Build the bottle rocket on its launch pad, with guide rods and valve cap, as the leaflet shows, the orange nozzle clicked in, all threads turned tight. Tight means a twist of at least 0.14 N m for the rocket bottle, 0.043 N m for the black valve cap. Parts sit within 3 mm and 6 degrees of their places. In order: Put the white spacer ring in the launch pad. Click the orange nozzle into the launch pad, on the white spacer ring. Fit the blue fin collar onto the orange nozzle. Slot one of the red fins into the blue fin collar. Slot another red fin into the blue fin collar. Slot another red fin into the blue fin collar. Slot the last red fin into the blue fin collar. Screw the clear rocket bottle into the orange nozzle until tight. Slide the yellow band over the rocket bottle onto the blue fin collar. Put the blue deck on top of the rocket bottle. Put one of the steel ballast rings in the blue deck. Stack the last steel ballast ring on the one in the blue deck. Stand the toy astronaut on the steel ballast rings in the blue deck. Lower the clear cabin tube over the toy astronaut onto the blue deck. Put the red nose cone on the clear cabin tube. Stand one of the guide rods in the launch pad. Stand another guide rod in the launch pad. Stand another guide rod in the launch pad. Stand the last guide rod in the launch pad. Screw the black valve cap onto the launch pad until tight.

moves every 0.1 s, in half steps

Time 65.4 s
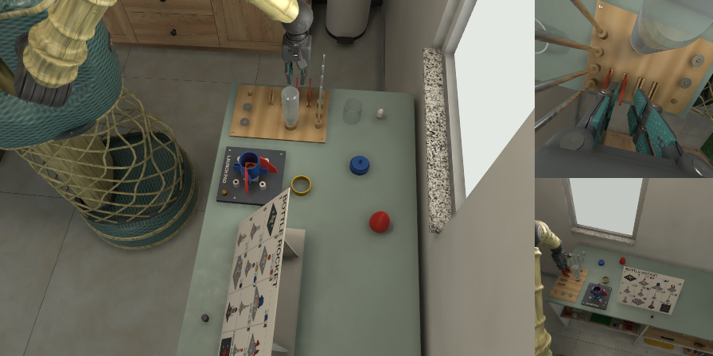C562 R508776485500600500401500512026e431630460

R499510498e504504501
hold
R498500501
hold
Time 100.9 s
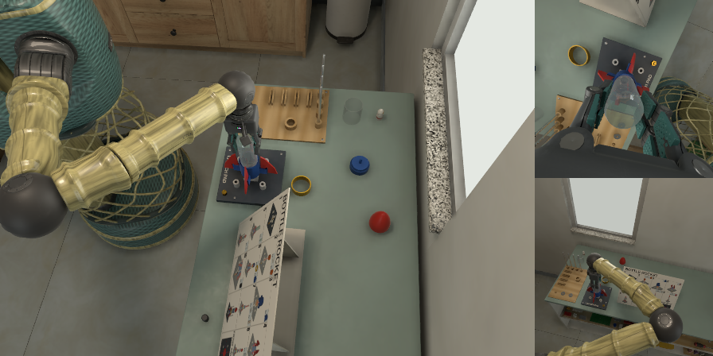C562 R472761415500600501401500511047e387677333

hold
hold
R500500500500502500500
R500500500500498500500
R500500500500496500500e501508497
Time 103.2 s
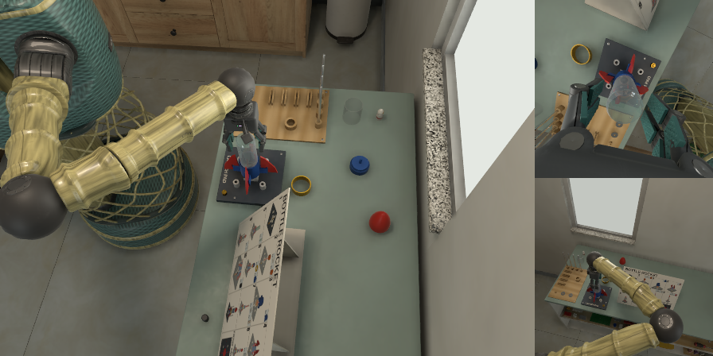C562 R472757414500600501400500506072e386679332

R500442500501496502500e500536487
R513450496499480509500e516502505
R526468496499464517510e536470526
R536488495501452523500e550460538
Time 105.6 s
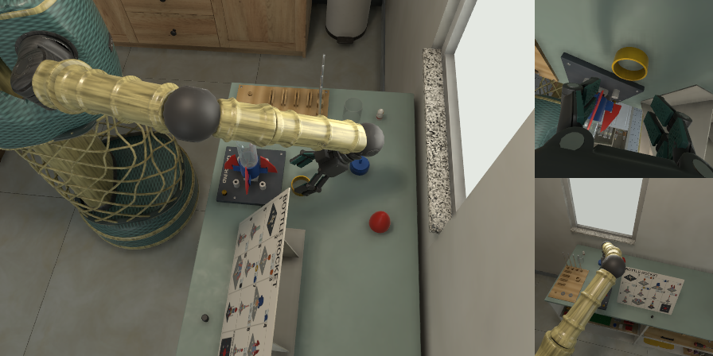C562 R509792404426567490512499401082e452687386

R498512501
hold
hold
hold
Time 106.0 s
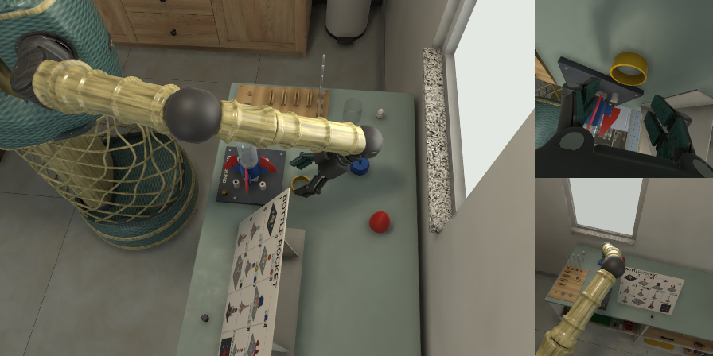C562 R509794404427567490512498401082e452688386

hold
R497512505
R496526508503498501500
R497534505
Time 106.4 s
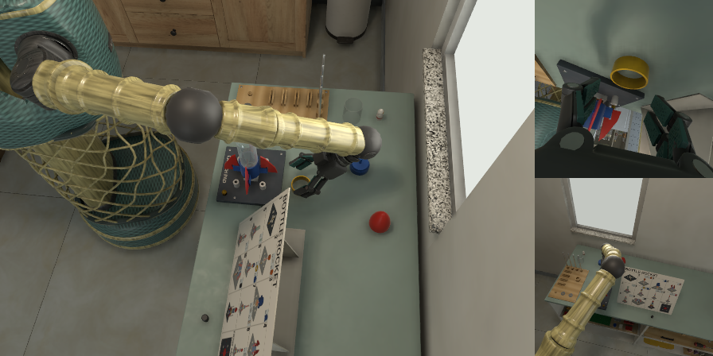C562 R508796404427567490512499401082e453690387

R499534503500500500500
R498526501
R500514500
R500506500
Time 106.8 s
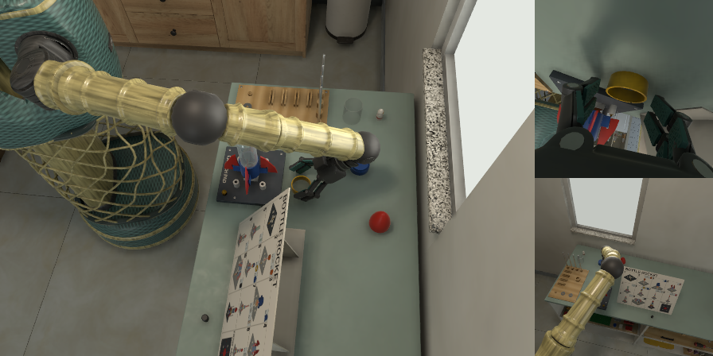C562 R508802404426567491512499401082e455693388

hold
R499500503
R499498503500500500471
hold
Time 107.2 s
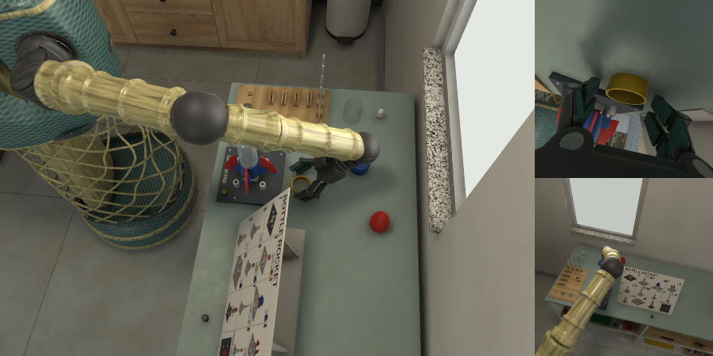C562 R508802404426567491512499401080e455693388

hold
hold
hold
hold
R498500501500500500493
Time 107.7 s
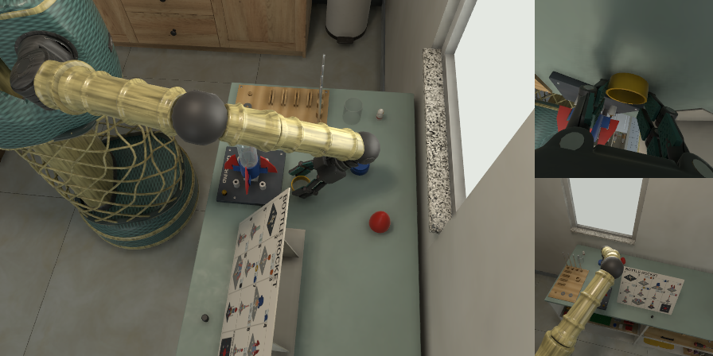C562 R508802404426567491512499401058e455693388

hold
hold
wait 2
R499482503e493492492
R496462506500498500500e488478489
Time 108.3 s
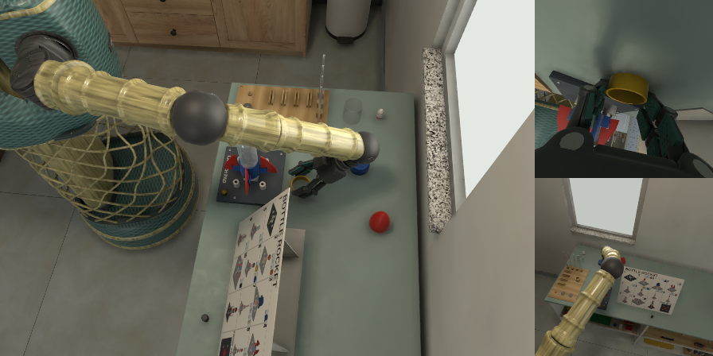C562 R508802404426567491512499401057e454693387

R487440517499494498500e482456491
R476424529499488498500e475438495
R466414543499482498500e472428499
R457410550500478500500e469426502
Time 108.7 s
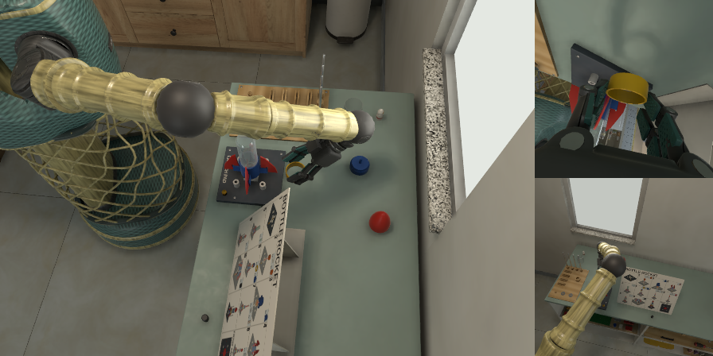C562 R503786410429568484521499402057e449680386

R456410552500478500500e470428506
R456412552501478502500e469432508
R456410552501478502500e470434512
R456410552498478501500e468420531
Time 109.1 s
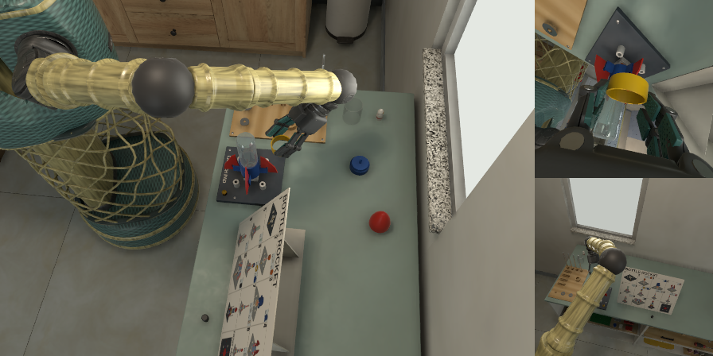C562 R494767421433569472537499407057e442664387

R452408541498478501500e462404546
R447406524499476503500e450396552
R441412494499478503500e435406527
R438422465499480503500e427414515
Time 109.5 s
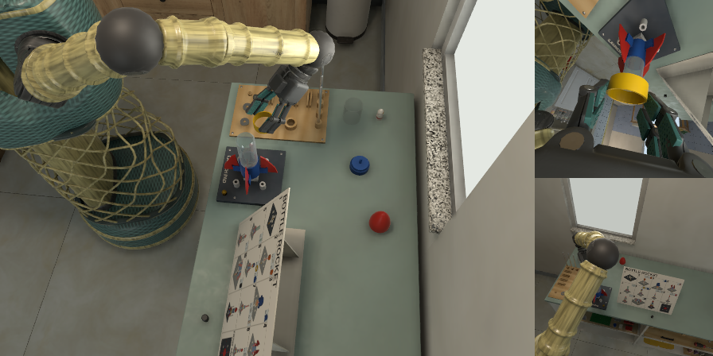C562 R484750426438568461551498414057e430643395

R442436445499484504500e427430495
R450452445499486504500e437456474
R467488463499490503500e467486475
R483524480e498506488
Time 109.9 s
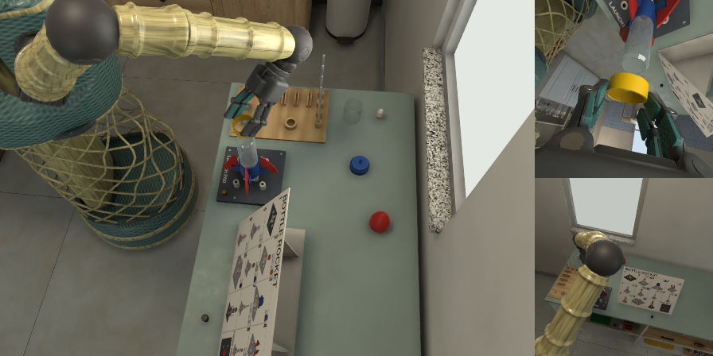C562 R472738416442567455561499421057e418633391

R496540493e514514498
R502536499e517514501
R500524500e513510500
R498512501e506506498
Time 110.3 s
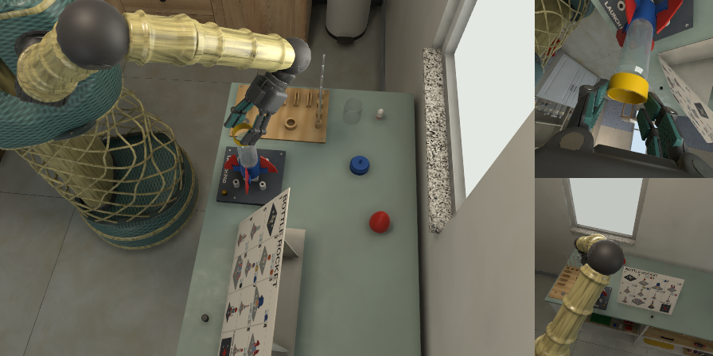C562 R471746414442567453561499421057e421636391

hold
hold
hold
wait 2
R503506501
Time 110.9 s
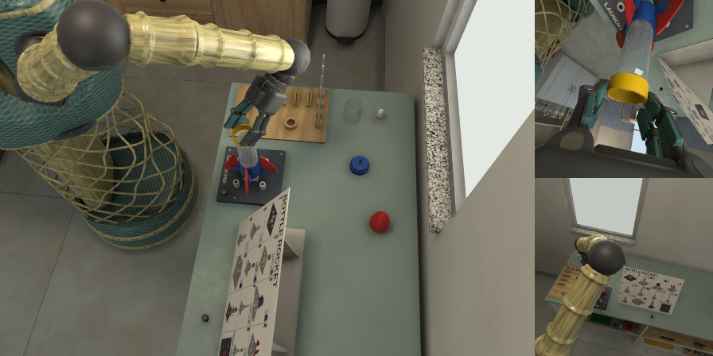C562 R471746414442567454561499421057e421636391

R503510501
R501512502
R501514502
R500514500
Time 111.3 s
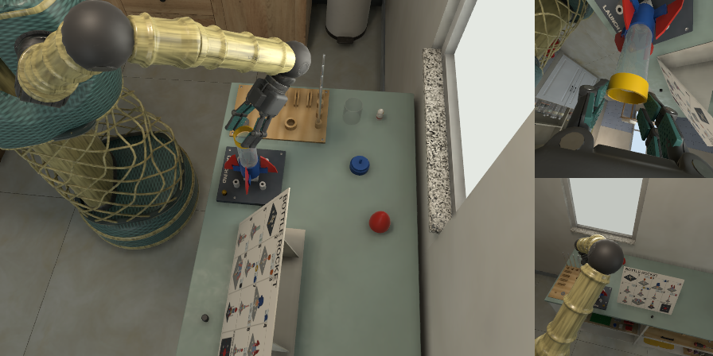C562 R471749414442567454561499421057e422637391

R500514500
R498520501
R499528503
R501538502e520520498
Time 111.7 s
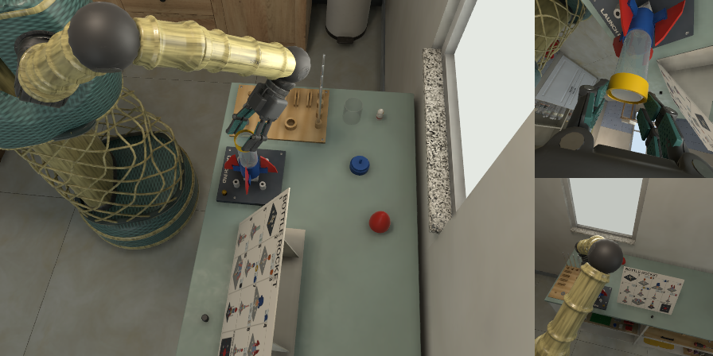C562 R471754414442567454561499421057e425639392

R500542500e522524495
R499544498e521524499
R498544501e521522501
R499544503e522522503
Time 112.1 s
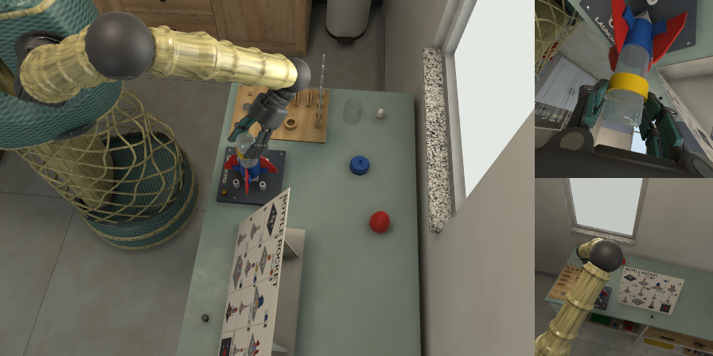C562 R471762414442566454561499421057e430644392

R501544502e522522503
R500540500e520522502
R500536500e515518501
R498524501
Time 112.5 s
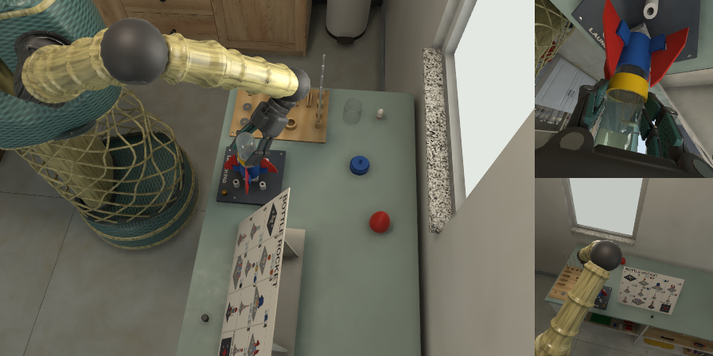C562 R471773414442567454562499421057e434649393

R498514501
hold
hold
hold
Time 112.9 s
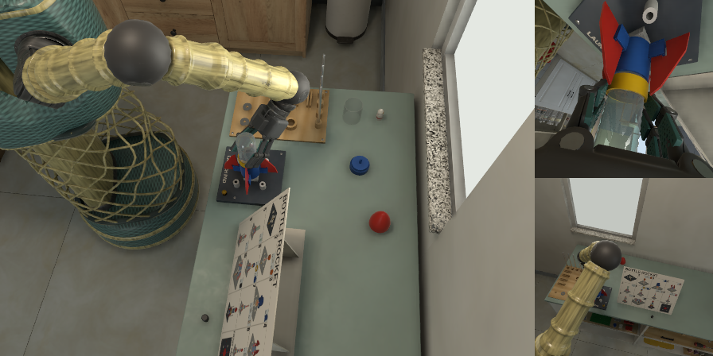C562 R471775414442567454562499421057e435650393

R501500502500500500516
hold
hold
hold
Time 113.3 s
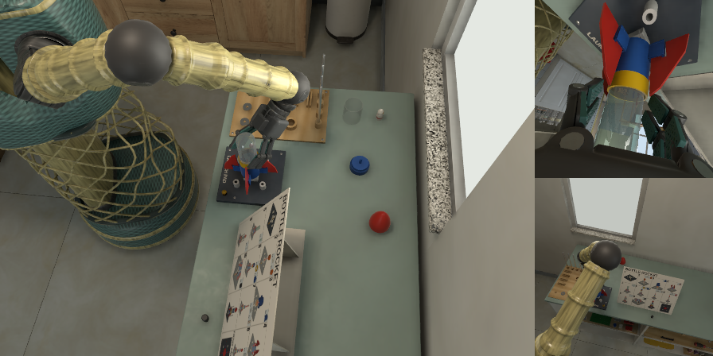C562 R471775414442567454562499421074e435650393

R504492505
R515480514
R526468523
R535460529e505492522
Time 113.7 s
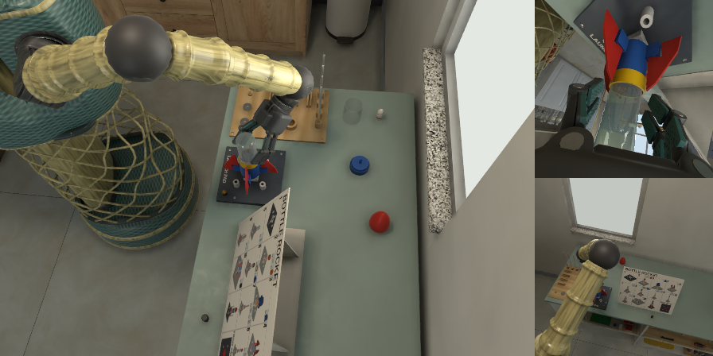C562 R474772416442567454561499421074e435649396

R538456532e506492523
R540456531e506492525
R550466526503500497508e509498520
R565484519507500489500e511508509
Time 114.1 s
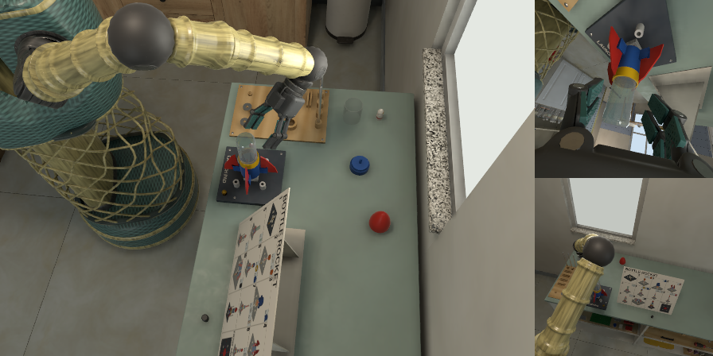C562 R484762423443568454562499421074e437647400

R576504509513500483500
R580520499517500480500
R582528494518500477500
R585530495517500475500e510532473
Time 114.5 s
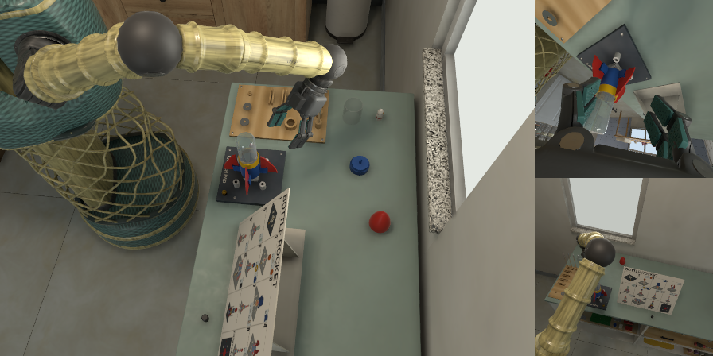C562 R502765424453580463561499421082e440652399

R583530496518498473500
R582530494519498475500
R582528494519500475500
R585530495519500473500e511536475
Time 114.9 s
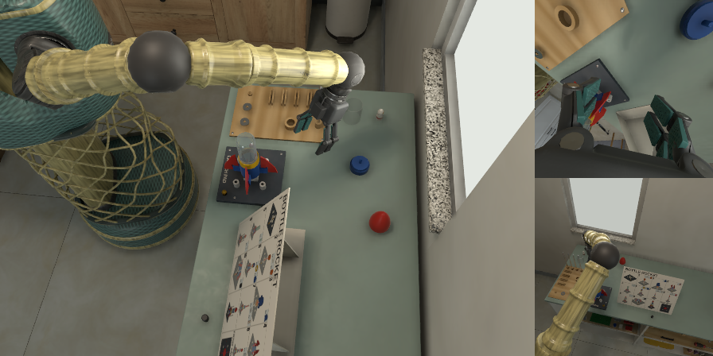C562 R518770423466590473562500421082e443659395

R585530495519500473500e510540473
R584530494519500475500e512540477
R582530494517500475500e512540479
R583528496517498474500e512542479
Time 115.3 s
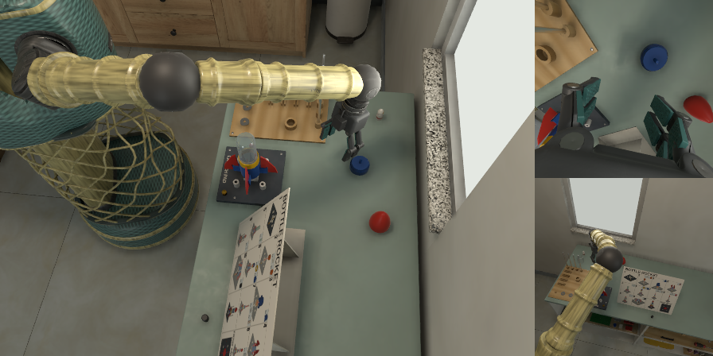C562 R539778422484598487561499421082e446668390

R577532496517498475500
R570540494516500478500
R552544498511500484500
R525542500507500489500
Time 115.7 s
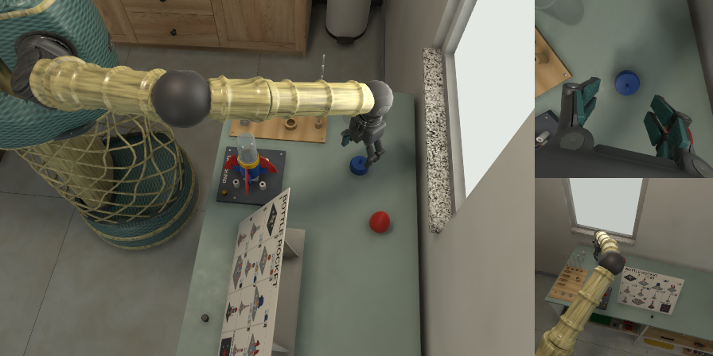C562 R553786421498600498562499421082e450678389

R504532501
R498520501
R498510501
hold
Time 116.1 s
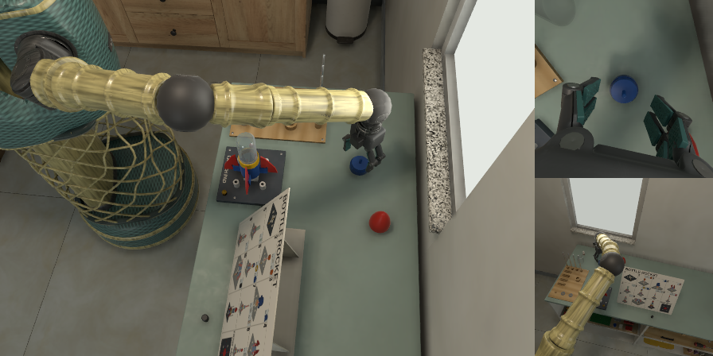C562 R554791421500600499562499421082e450680388

hold
hold
R501512502
R503528501
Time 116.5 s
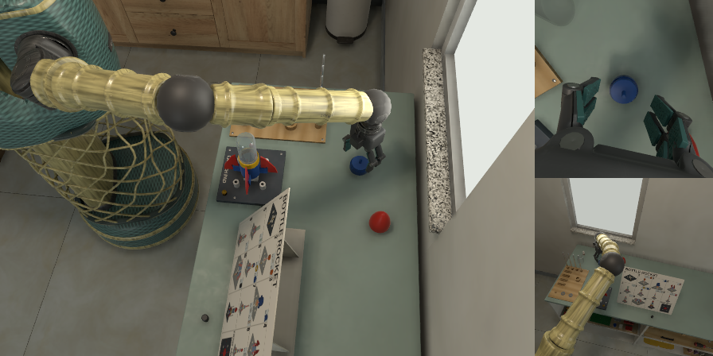C562 R554791421501600499562499421082e451681388

R501542502
R500544500e511526501
R500544500e510528499
R500538500e509522501
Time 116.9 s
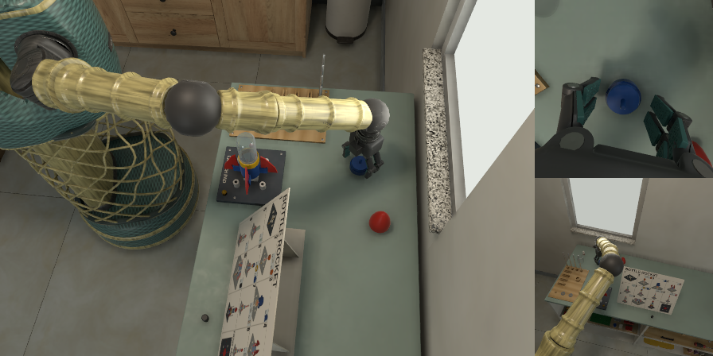C562 R554800421500600499562499421082e453686389

R498528501e505514503
R499514503e503508501
R499504503
hold
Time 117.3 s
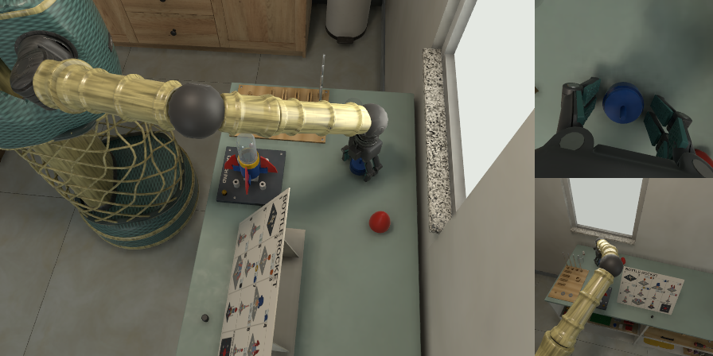C562 R554806421501600499562499421082e454688389

hold
R500498500500500500469
R500498500
hold
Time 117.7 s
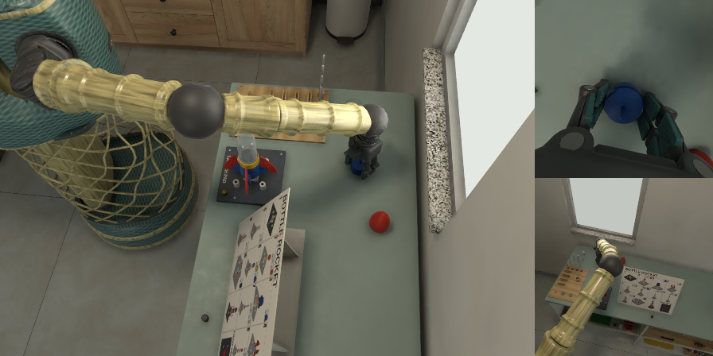C562 R555806421501600499562499421057e454688389

hold
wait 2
R499500503500500500490
hold
hold
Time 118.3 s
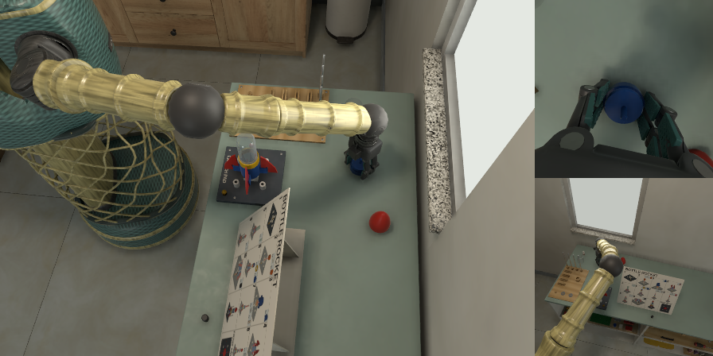C562 R555806421501600499562499421056e454688389

R500500500
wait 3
R498484501
R496464501
R485440501
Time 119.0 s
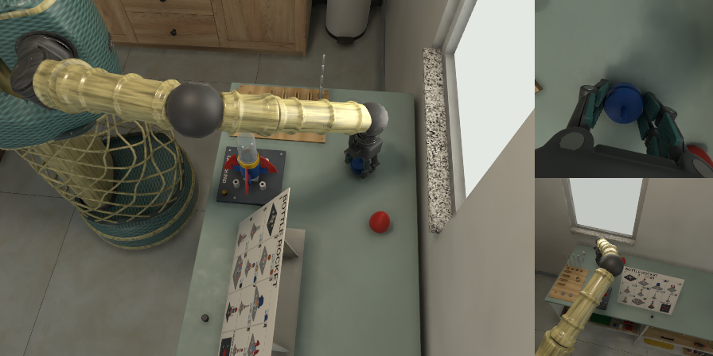C562 R554802421501600499562499421056e453686389

R473428500
R451424499e457442466
R431428495e445440455
R418430495e436436452
